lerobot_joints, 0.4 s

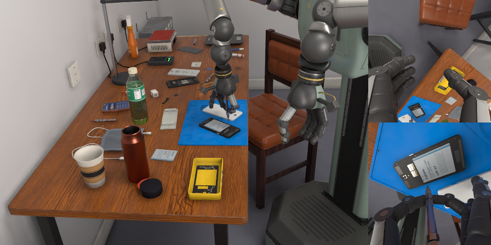R joints 116 33 -126 123 -61 11 -98, 416 -164 66, -8 0 -100, 6 -100 0, 5, tips 0 -13 129, 23 81 144, 0 10 131, -23 81 144. L joints 139 55 -126 125 -75 15 -26, 472 291 216, 18 0 -98, 98 -2 18, 52, tips 0 36 145, 23 -34 146, 0 -34 146, -23 -34 146. Torso joints 630. Base. Camera 1056 971 770, -33 -80 -49, -90 42 -8
{"right_j1.pos": 115.6, "right_j2.pos": 32.7, "right_j3.pos": -126.3, "right_j4.pos": 122.9, "right_j5.pos": -61.0, "right_j6.pos": 11.2, "right_j7.pos": -98.2, "right_grip.pos": 4, "right_thumb_x.pos": 0.0, "right_thumb_y.pos": -12.9, "right_thumb_z.pos": 129.0, "right_index_x.pos": 23.0, "right_index_y.pos": 80.6, "right_index_z.pos": 144.5, "right_middle_x.pos": 0.0, "right_middle_y.pos": 9.8, "right_middle_z.pos": 130.8, "right_ring_x.pos": -23.0, "right_ring_y.pos": 81.0, "right_ring_z.pos": 144.3, "left_j1.pos": 139.1, "left_j2.pos": 55.2, "left_j3.pos": -126.2, "left_j4.pos": 125.3, "left_j5.pos": -75.5, "left_j6.pos": 14.9, "left_j7.pos": -25.7, "left_grip.pos": 42, "left_thumb_x.pos": 0.0, "left_thumb_y.pos": 35.9, "left_thumb_z.pos": 145.2, "left_index_x.pos": 23.0, "left_index_y.pos": -34.2, "left_index_z.pos": 146.4, "left_middle_x.pos": 0.0, "left_middle_y.pos": -34.3, "left_middle_z.pos": 146.5, "left_ring_x.pos": -23.0, "left_ring_y.pos": -34.5, "left_ring_z.pos": 146.2, "t1.pos": 629.7, "forward.pos": 0.0, "left.pos": 0.0, "turn_left.pos": 0.0}

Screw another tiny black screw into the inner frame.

{"right_j1.pos": 117.7, "right_j2.pos": 27.6, "right_j3.pos": -128.5, "right_j4.pos": 123.1, "right_j5.pos": -60.7, "right_j6.pos": 10.2, "right_j7.pos": -150.3, "right_grip.pos": 0, "right_thumb_x.pos": 0.0, "right_thumb_y.pos": 9.0, "right_thumb_z.pos": 111.1, "right_index_x.pos": 23.0, "right_index_y.pos": 81.5, "right_index_z.pos": 143.9, "right_middle_x.pos": 0.0, "right_middle_y.pos": -23.3, "right_middle_z.pos": 99.2, "right_ring_x.pos": -23.0, "right_ring_y.pos": 81.5, "right_ring_z.pos": 143.9, "left_j1.pos": 139.1, "left_j2.pos": 55.2, "left_j3.pos": -126.2, "left_j4.pos": 125.3, "left_j5.pos": -75.5, "left_j6.pos": 14.9, "left_j7.pos": -25.7, "left_grip.pos": 41, "left_thumb_x.pos": 0.0, "left_thumb_y.pos": 36.0, "left_thumb_z.pos": 145.1, "left_index_x.pos": 23.0, "left_index_y.pos": -34.3, "left_index_z.pos": 146.3, "left_middle_x.pos": 0.0, "left_middle_y.pos": -34.0, "left_middle_z.pos": 146.6, "left_ring_x.pos": -23.0, "left_ring_y.pos": -34.3, "left_ring_z.pos": 146.7, "t1.pos": 629.8, "forward.pos": 0.1, "left.pos": 0.0, "turn_left.pos": 0.0}
